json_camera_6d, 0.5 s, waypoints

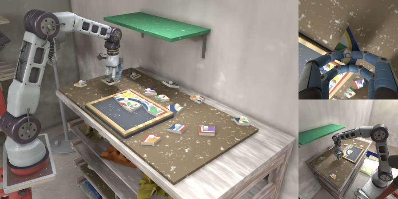R -188 -102 1521, -1 89 46, 27 -44 86, 14, tips 18 -15 131, 18 15 131, -18 6 129, -18 -5 130. Base. Camera 712, 0 -88 -47
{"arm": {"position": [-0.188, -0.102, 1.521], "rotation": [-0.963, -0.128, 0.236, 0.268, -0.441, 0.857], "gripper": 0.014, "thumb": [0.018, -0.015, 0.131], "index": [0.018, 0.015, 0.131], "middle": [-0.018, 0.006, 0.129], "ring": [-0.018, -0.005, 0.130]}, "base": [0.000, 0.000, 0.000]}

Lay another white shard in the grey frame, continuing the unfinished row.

{"arm": {"position": [-0.125, -0.050, 1.422], "rotation": [-0.625, -0.363, 0.692, 0.781, -0.280, 0.558], "gripper": 0.000, "thumb": [0.018, -0.004, 0.125], "index": [0.018, -0.002, 0.122], "middle": [-0.018, -0.007, 0.121], "ring": [-0.018, 0.008, 0.121]}, "base": [0.000, 0.000, 0.000]}
